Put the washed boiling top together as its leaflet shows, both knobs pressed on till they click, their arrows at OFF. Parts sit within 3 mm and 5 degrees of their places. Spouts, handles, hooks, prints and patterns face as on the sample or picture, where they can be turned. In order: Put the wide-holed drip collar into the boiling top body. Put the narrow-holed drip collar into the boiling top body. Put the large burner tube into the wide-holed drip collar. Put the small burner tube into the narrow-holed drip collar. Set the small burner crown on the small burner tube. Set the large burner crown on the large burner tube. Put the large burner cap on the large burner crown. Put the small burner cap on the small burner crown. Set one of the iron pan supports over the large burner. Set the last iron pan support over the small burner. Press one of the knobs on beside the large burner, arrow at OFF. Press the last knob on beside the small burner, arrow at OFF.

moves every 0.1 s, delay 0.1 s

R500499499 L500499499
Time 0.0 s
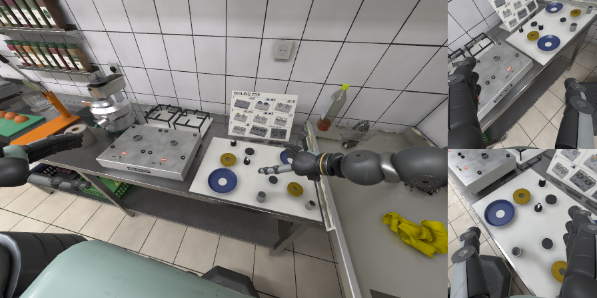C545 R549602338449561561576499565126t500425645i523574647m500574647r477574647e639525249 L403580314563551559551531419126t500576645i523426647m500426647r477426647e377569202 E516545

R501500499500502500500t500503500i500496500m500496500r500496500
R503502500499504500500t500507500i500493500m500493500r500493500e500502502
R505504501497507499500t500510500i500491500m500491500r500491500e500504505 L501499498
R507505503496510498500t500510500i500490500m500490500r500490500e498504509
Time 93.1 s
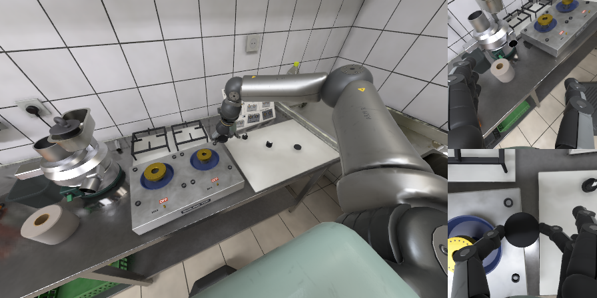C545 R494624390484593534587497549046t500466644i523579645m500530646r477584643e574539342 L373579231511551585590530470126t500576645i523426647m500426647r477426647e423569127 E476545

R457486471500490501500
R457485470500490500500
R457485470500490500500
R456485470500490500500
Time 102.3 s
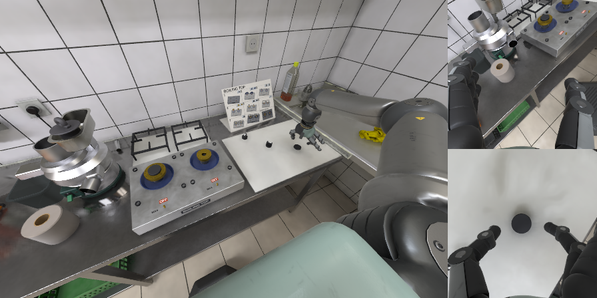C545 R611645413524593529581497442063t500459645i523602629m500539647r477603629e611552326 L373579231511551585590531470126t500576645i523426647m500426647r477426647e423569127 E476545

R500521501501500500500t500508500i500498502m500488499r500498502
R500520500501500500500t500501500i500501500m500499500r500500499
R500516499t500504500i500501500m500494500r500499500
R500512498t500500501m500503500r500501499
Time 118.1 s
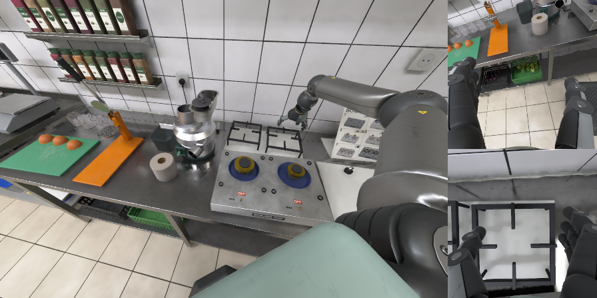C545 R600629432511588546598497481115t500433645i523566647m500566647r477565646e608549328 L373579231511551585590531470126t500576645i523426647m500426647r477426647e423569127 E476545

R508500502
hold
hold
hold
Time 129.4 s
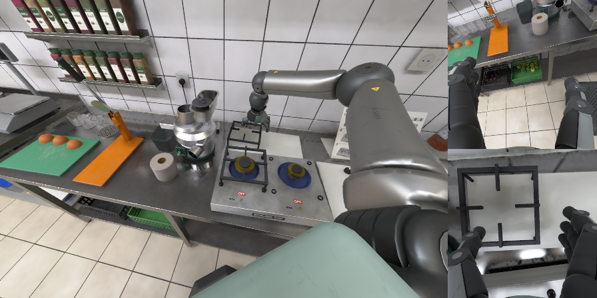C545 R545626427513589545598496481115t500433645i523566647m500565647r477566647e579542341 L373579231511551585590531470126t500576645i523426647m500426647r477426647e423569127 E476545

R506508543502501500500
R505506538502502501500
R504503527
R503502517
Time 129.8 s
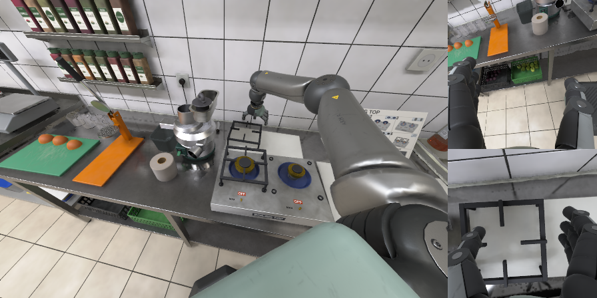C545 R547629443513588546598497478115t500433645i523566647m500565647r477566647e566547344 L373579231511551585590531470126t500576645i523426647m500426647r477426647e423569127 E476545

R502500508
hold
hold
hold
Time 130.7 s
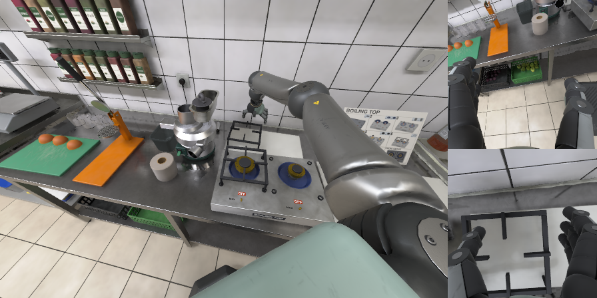C545 R547629448513588546598497478115t500433645i523566647m500565647r477566647e560551345 L373579231511551585590530470126t500576645i523426647m500426647r477426647e423569127 E476545

R501499499
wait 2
R502507496
R503515494
R503521495500501499500
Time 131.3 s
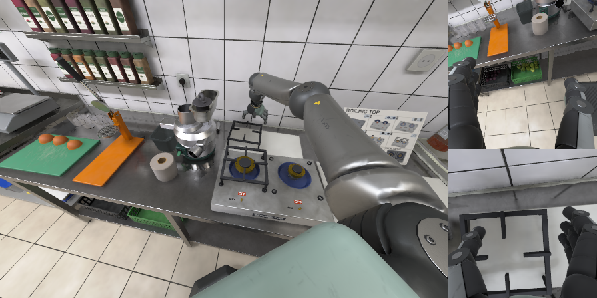C545 R547632447513588546598497478115t500433645i523566647m500565647r477566647e561551345 L373579231511551585590530470126t500576645i523426647m500426647r477426647e424569127 E476545

R502525496
R501525497
R501522498
R501517499
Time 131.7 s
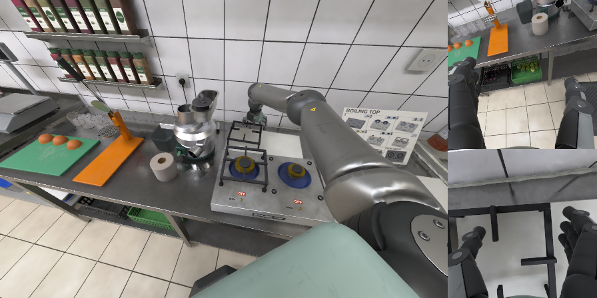C545 R548642446514588546597496477115t500433645i523566647m500565647r477566647e560556345 L373579231511551585590530470126t500576645i523426647m500426647r477426647e423569127 E476545

R501512499
R501506499
hold
hold
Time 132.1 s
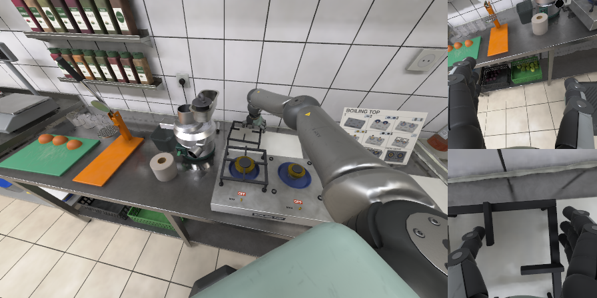C545 R548647446514588546597496477115t500433645i523566647m500565647r477566647e559560345 L373579231511551585590530470126t500576645i523426647m500426647r477426647e423569127 E476545

hold
Rt500504500i500497500m500496500r500496500
Rt500508500i500493500m500493500r500493500
R501498498t500511500i500490500m500490500r500490500
Rt500509500i500489500m500489500r500490500
Rt500507500i500489500m500499500r500489500
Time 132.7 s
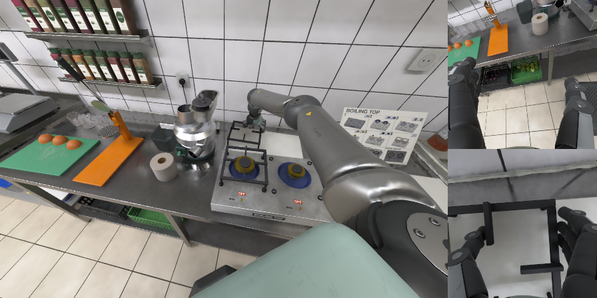C545 R548647446514588546597496477099t500441645i523558647m500558646r477557647e559560345 L373579231511551585590530470126t500576645i523426647m500426647r477426647e423569127 E476545

Rt500500501i500490500m500502500r500501500
Rt500508502i500496501m500492501r500494501
R500499499t500524501i500492501m500484501r500486501
Rt500536498i500487500m500478500r500479500
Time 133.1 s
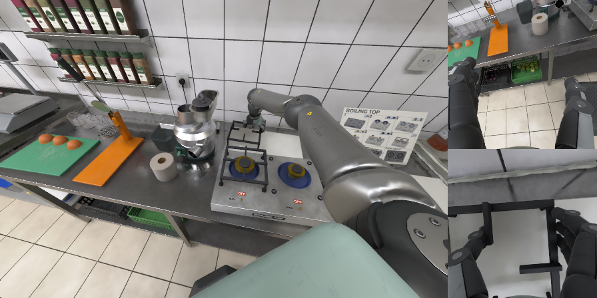C545 R548647446514588546597496477096t500443646i523550647m500557647r477555647e559560345 L373579231511551585590530470126t500576645i523426647m500426647r477426647e423569127 E476545

Ri500486500r500479500
R501497499t500536496i500484499m500474499r500475499
R501493499499500501500
R501487499498500501500
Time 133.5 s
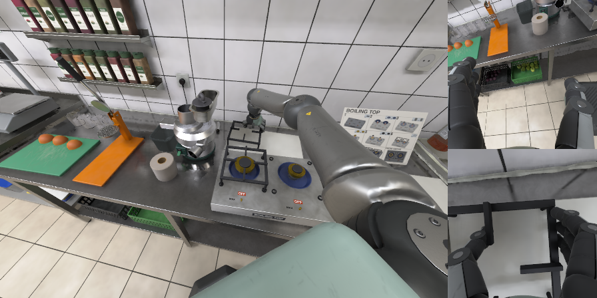C545 R548647446514588545597496477094t500445646i523549647m500557646r477555647e559560345 L373579231511551585590530470126t500576645i523426647m500426647r477426647e423569127 E476545

R500480499498500502500
R500479498497500502500
R500480497497500502500
R499485497
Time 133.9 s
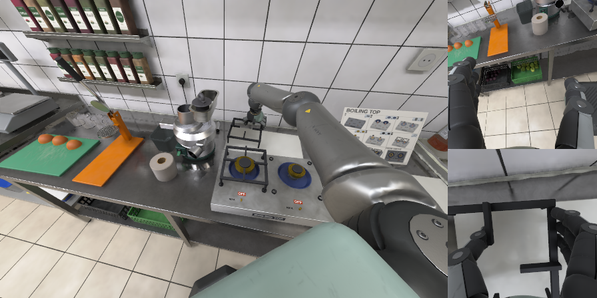C545 R548641446514589543597495478094t500445646i523550646m500557646r477555647e557558345 L373579231511551585590531470126t500576645i523426647m500426647r477426647e423569126 E476545

hold
hold
R501497497499500502500
hold
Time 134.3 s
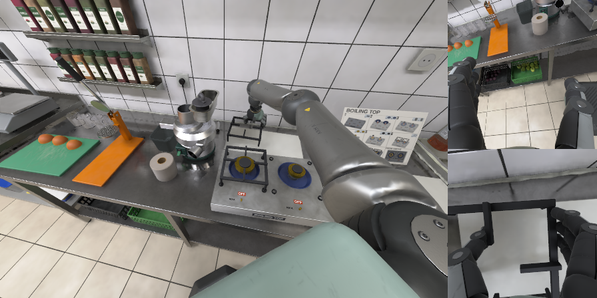C545 R548639446514589543597496478094t500445646i523550646m500557646r477555647e557556345 L373579231511551585590530470126t500576645i523426647m500426647r477426647e423569126 E476545

R501493494498500502500
R501486490498499503500
R501477483499498503500
R501469476499497502500
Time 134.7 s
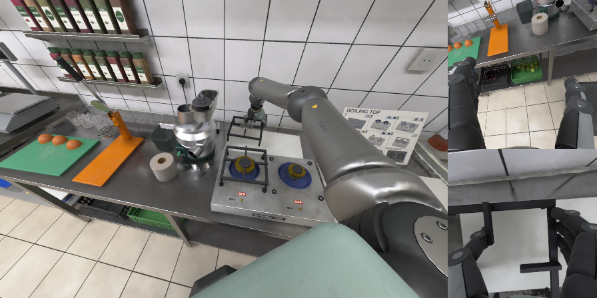C545 R548636444513590542598496479094t500445646i523550646m500557646r477555647e560554345 L373579230511551585590530470126t500576645i523426647m500426647r477426647e424569126 E476545

R501461470498496502500
R501456467498496502500
R500454465498496502500
R500453465498495503500
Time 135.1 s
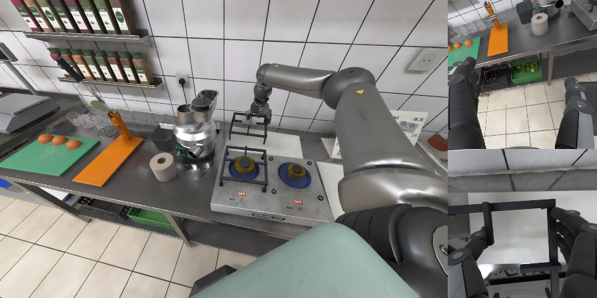C545 R549618430510590543599496485094t500445646i523550646m500557646r477555647e582539339 L373579231511551585590531470126t500576645i523426647m500426647r477426647e423569127 E476545

R500455467498495503500
R501460470498496502500
R500468476
R500477483498498502500
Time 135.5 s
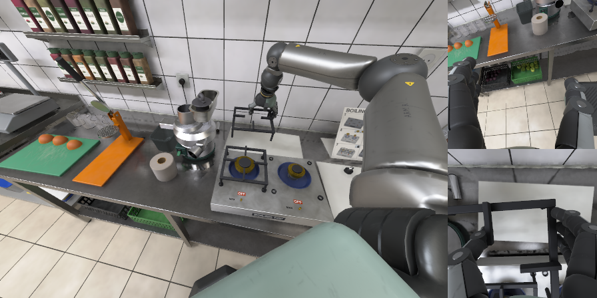C545 R549603419506590543600498490094t500445646i523550646m500557646r477555647e592533334 L373579231511551585590531470126t500576645i523426647m500426647r477426647e423569127 E476545

R500486490
R500492495
hold
hold
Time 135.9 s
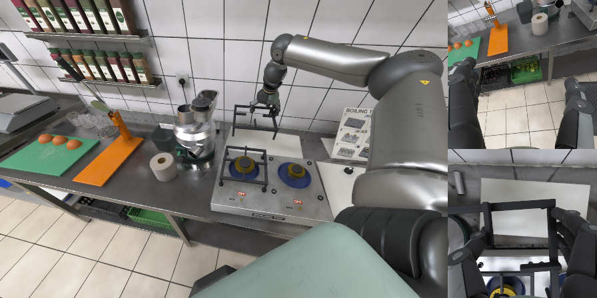C545 R549599416505590543600498492094t500445646i523550646m500557646r477555647e595531332 L373579231511551585590531470126t500576645i523426647m500426647r477426647e423569127 E476545

R500497498
B498499495
R500497498498500501500 B491497481
B482494463
B475492450
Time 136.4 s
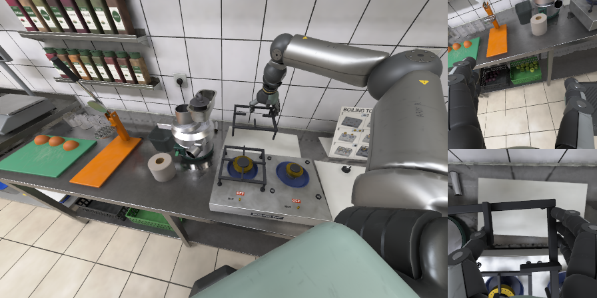C545 R549599415506591542600497492094t500445646i523550646m500556646r477555647e596531332 L373580231512551585590530470126t500576645i523426647m500426647r477426647e424569126 E476545

B473491445
B476492451
B482493463
B491497482
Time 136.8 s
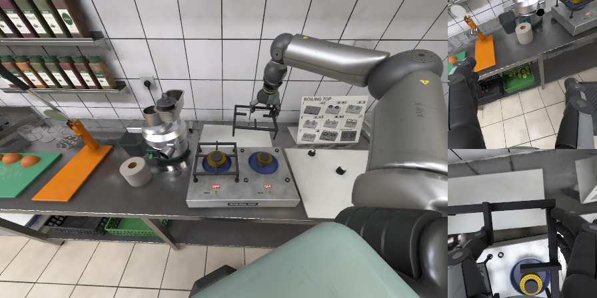C545 R549599416505591542600498492094t500445646i523550646m500557646r477555647e595531332 L372579231511551585590531470126t500576645i523426647m500426647r477426647e421569128 E476545

hold
hold
hold
hold
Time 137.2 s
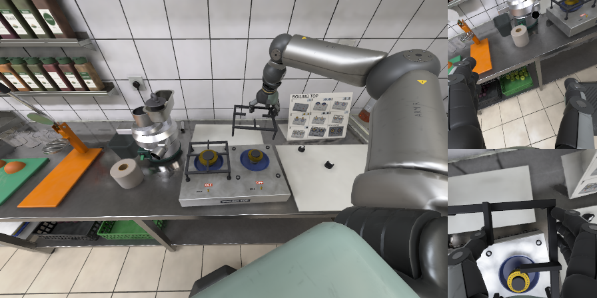C545 R549599416506591542600497492094t500445646i523550646m500557646r477555647e595531332 L373580231512551585590530470126t500576645i523426647m500426647r477426647e423569127 E476545

hold
hold
hold
hold
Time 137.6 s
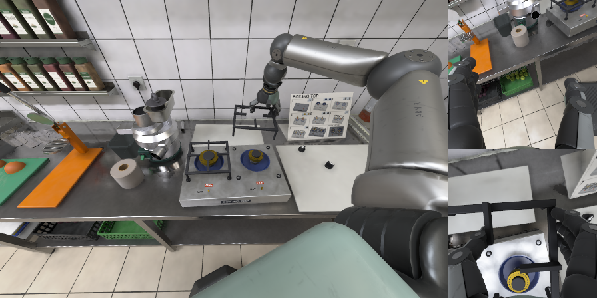C545 R549599416506591542600498492094t500445646i523550646m500557646r477555647e594531332 L373579231511551585590531470126t500576645i523426647m500426647r477426647e423569127 E476545

R499501492499499501500
R500507484499498501500
R502515473499497502500
R502521465499496502500
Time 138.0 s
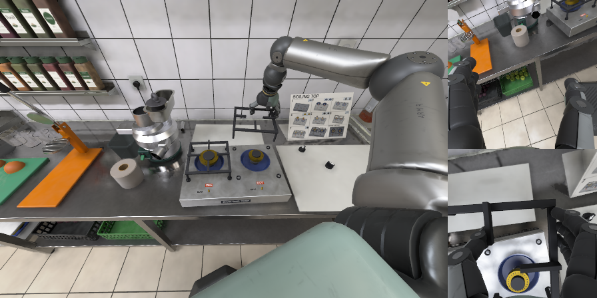C545 R549601413506590542600497493094t500445646i523550646m500557646r477555647e597532331 L373579231511551585590530470126t500576645i523426647m500426647r477426647e423569126 E476545

R501526460499495501500
R500529457499494501500
R500527460499494501500
R500523464499495502500
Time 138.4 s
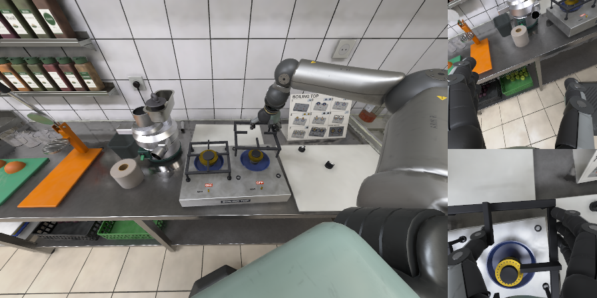C545 R550615395502590543600497502094t500445646i523550646m500557646r477555647e610541325 L373579231511551585590531470126t500576645i523426647m500426647r477426647e423569127 E476545

R499515474498497502500
R500509483498498501500
R500502492
R500499496
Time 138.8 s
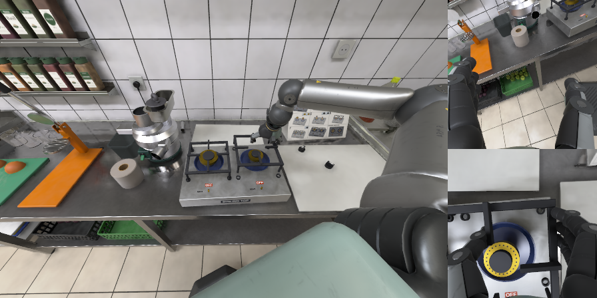C545 R550623386500590544600497506094t500445646i523550646m500557646r477555647e614544323 L373579231511551585590531470126t500576645i523426647m500426647r477426647e423569127 E476545

hold
hold
R500501498498500500500
R500507498497499499500e495497504
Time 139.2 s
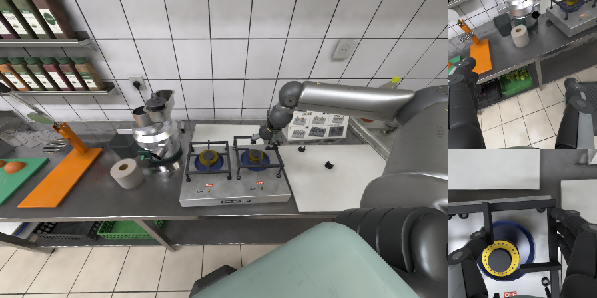C545 R550623386500590544600497506094t500445646i523550646m500557646r477555647e614544323 L373579231511551585590531470126t500576645i523426647m500426647r477426647e423569127 E476545

R500508498
R501506499
R501505498
R501504498
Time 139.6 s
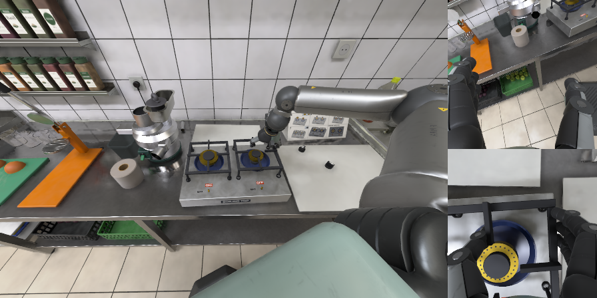C545 R550628385502590543600495507094t500445646i523550646m500557646r477555647e612544324 L373579231511551585590530470126t500576645i523426647m500426647r477426647e423569127 E476545

R500501498
R500498498
hold
hold
hold
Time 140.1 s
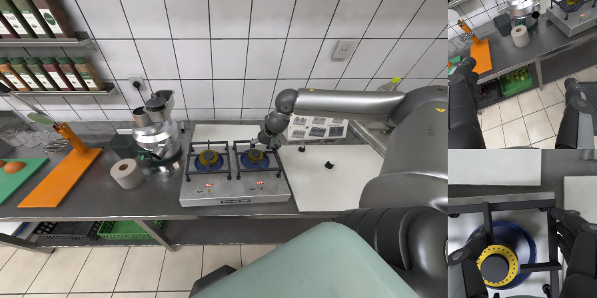C545 R550629385502590543600495507094t500445646i523550646m500557646r477555647e612545324 L373579231511551585590531470126t500576645i523426647m500426647r477426647e423569127 E476545

R500499499500500500500t500528498i500488501m500475500r500481500
Rt500523500i500494502m500480501r500489501
R500498498t500507504i500513501m500494504r500510501
Rt500492503i500535495m500507502r500530494
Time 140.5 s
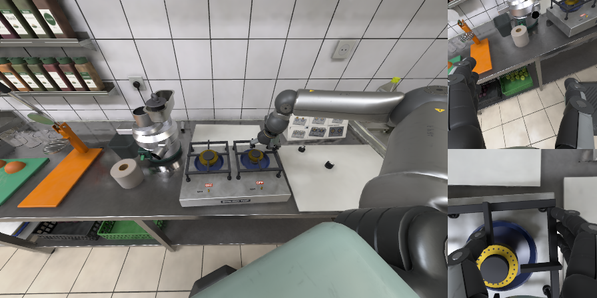C545 R549629386502590544600495507095t500445646i523551647m500559647r477558647e612545324 L373579231511551585590531470126t500576645i523426647m500426647r477426647e423569127 E476545

R501499498499500500500t500480500i500544488m500511501r500540486
Rt500480497i500531488
Rt500489497i500518488m500509498r500516489 L501499499
Rt500493497i500510492r500508493
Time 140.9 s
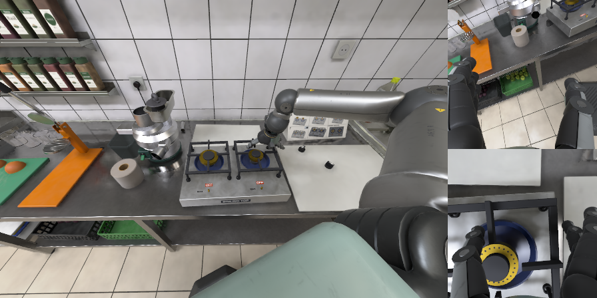C545 R550629386502590543600495507123t500429647i523592637m500569648r477596635e612545325 L373579231511551585590530470126t500576645i523426647m500426647r477426647e423569127 E476545

Rt500496499i500509493r500507494
R501498499t500500499m500499499r500506495
R501492499t500506500m500495500
R500484500t500509500m500492500
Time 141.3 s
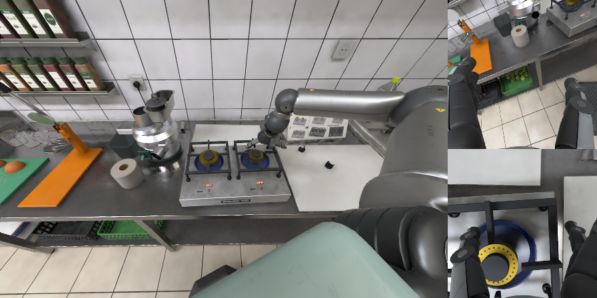C545 R550629386502590543600495507126t500426645i523603629m500571647r477602630e612545324 L373579231511551585590531470126t500576645i523426647m500426647r477426647e423569127 E476545

R500477500t500510500m500491500
R501475499t500510500m500490500
R502480499500503500500t500508500m500490500
R503486499499506500500t500506500m500489500
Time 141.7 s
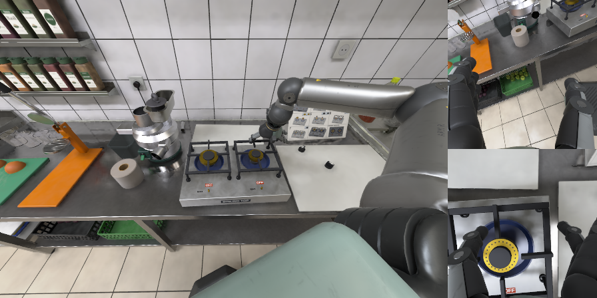C545 R550620386502590543600495507104t500438646i523603629m500560647r477602629e613543324 L373579231511551585590530470126t500576645i523426647m500426647r477426647e423569127 E476545

R505491500498509500500t500506499m500489500
R507492501497512500500t500506499m500489500e492487504
R508493500497515501500t500507499m500489500e490483504
R509493500497516501500t500508500m500488500e491483503
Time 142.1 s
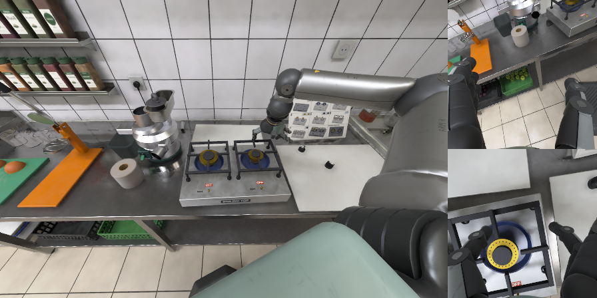C545 R553615386509592538599496488081t500446645i523603629m500545647r477602629e609537325 L373579231511551585590531470126t500576645i523426647m500426647r477426647e423569127 E476545

R510495499497517501500t500508500m500488500e490486504
R510495500497517501500t500509500m500488500e490488504
R510496500496517502500t500509500m500488500e491489503
R510497500496517502500t500509500m500488500e492489502
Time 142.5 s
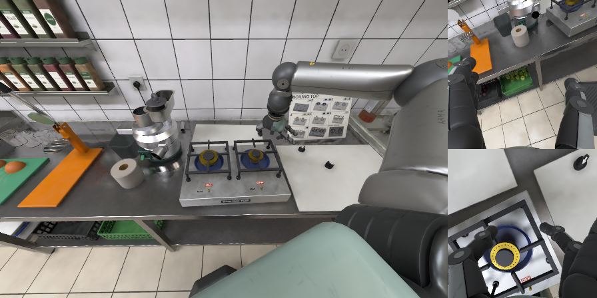C545 R556614386515594531594496466061t500454645i523603629m500532647r477602629e606533326 L373579231511551585590530470126t500576645i523426647m500426647r477426647e423569127 E476545

R510496500497517502500t500509500m500495500e493492502
R510496500498517502500t500510500m500495500e495495502
R511496500498517503500t500511500m500496500e496495501
R511497500497518503500t500512500e495494501
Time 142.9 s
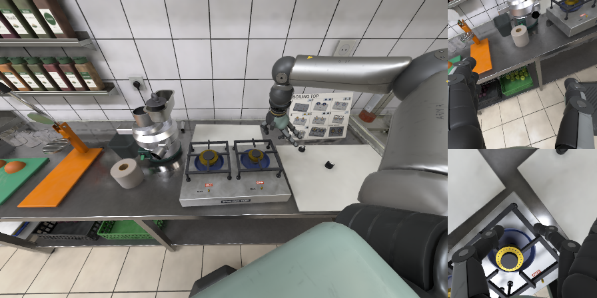C545 R561612386518596522580498440039t500466645i523603629m500523647r477602629e603529327 L373579231511551585590530470126t500576645i523426647m500426647r477426647e423569127 E476545

R511497500498517503500t500512500e495494501
R510496500498517503500t500507498i500499501m500487496r500499501e497494500
R510496500498517503500t500501500i500499500m500499500r500500499e497495500
R510497500498516503500t500502500e498497500
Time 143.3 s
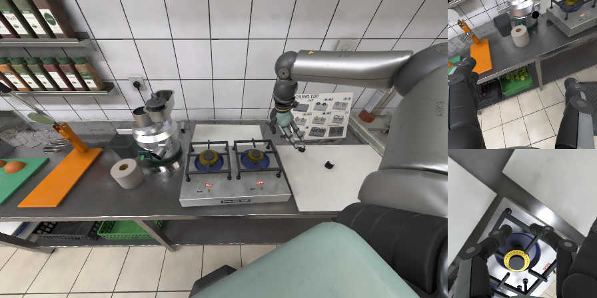C545 R566611387518597513562499422022t500475644i523602630m500515645r477602630e602526327 L373579231511551585590530470126t500576645i523426647m500426647r477426647e423569127 E476545

R509497500499515503500t500503501i500501499e499497499
R508498500500513502500t500503500i500502498r500502498e500497499
R506498499500509502500r500502498e500498499
R504499499499506501500i500504496m500501500
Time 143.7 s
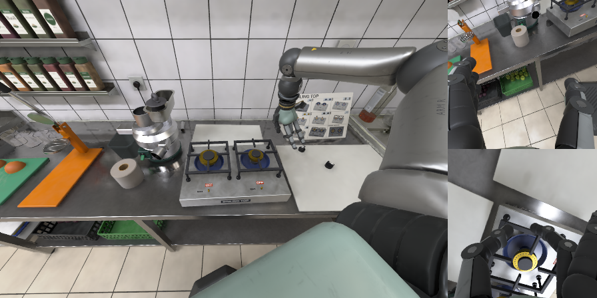C545 R569611387517598509547500412024t500477645i523599632m500520647r477599633e602525326 L373579231511551585590531470126t500576645i523426647m500426647r477426647e423569127 E476545

R503499499i500503498
Rr500502498
R500499499i500504497r500505495
Ri500502498
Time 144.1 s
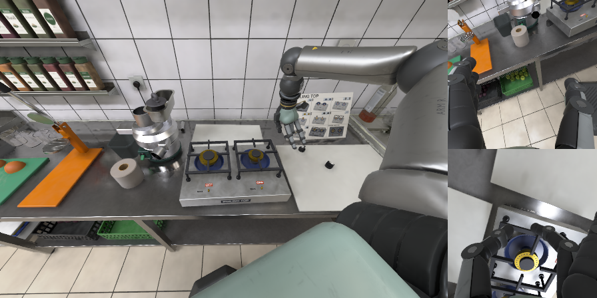C545 R569610387517598507543499410025t500478645i523602630m500520647r477597634e602525326 L373579231511551585590531470126t500576645i523426647m500426647r477426647e423569127 E476545

B500499499
Ri500501499 B501491489
Ri500503497 B503476473
R504501501500500501500 B504461457
B504453449
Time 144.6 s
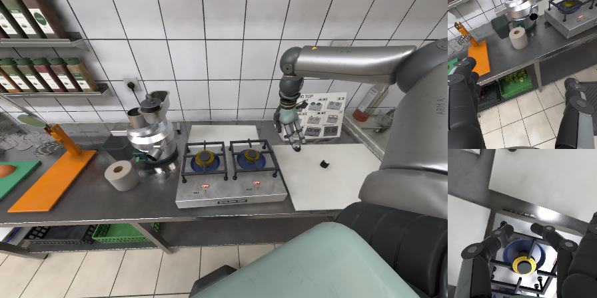C545 R570609387517598508544499410025t500478645i523601631m500520647r477598633e604525328 L373580231512551585591530470126t500576645i523426647m500426647r477426647e426569129 E476545

B504454450
B503463460
B502480477
hold
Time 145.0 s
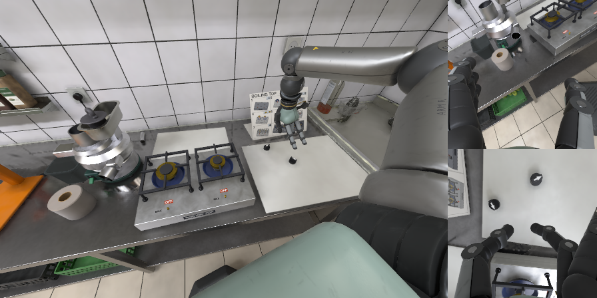C546 R569612386515599507543499410025t500478645i523601631m500520647r477598633e599525324 L372578230511552585590531469126t500576645i523426647m500426647r477426647e420569125 E476545

hold
hold
hold
hold
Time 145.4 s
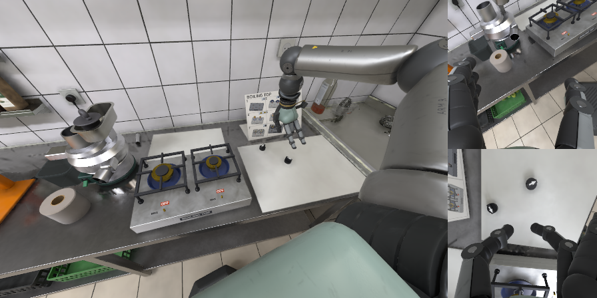C545 R569609387517598508544500410025t500478645i523601631m500520647r477598633e603525327 L372580231512551585591530470126t500576645i523426647m500426647r477426647e424569128 E476545

hold
hold
hold
hold
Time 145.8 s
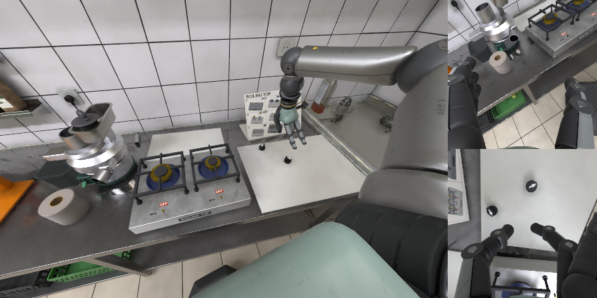C545 R569611387516598507544500410025t500478645i523601631m500520647r477598633e601525326 L373579231511551585590531470126t500576645i523426647m500426647r477426647e422569127 E476545

hold
R502502500500502500500
R504505500500505500500
R506507499500509500500
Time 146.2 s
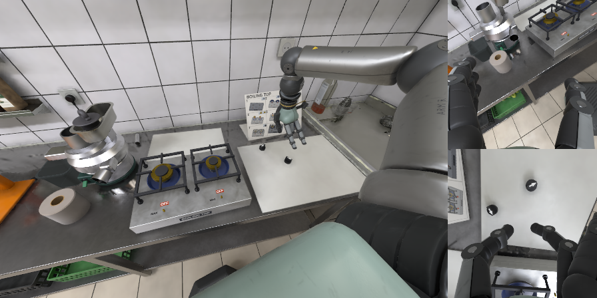C545 R570611387516598507542500409025t500478645i523601631m500520647r477598633e602525327 L373579231511551585590530470126t500576645i523426647m500426647r477426647e423569127 E476545

R508509499500512500500
R509512499500515500500
R510513499501517500500
R510514500501517500500
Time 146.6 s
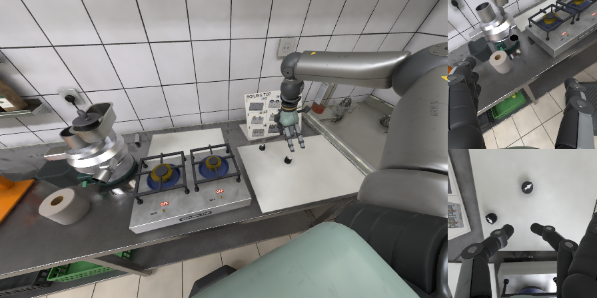C545 R572615387517598504526499403025t500478645i523601631m500520647r477598633e602527327 L373579231511551585590531470126t500576645i523426647m500426647r477426647e423569127 E476545

R510514500500517500500
R510514499500517500500
R510514499500517500500
R511514499500517500500
